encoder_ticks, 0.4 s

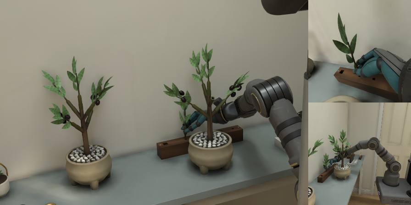R joints -5 39 -25 87 97 60 -44, 629 47 83, 8 85 -52, 100 -10 0, 5, tips 13 29 105, 18 46 106, 4 48 106. Torso joints 383. Base. Camera -599 711 728, 85 -38 -36, -43 -90 -7
1992,2494,1758,3038,3152,2729,1544,5,13,29,105,18,46,106,4,48,106,383,0,0,2048

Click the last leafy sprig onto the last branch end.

2002,2483,1757,3053,3160,2740,1534,0,13,36,103,18,42,105,4,45,104,383,0,0,2048
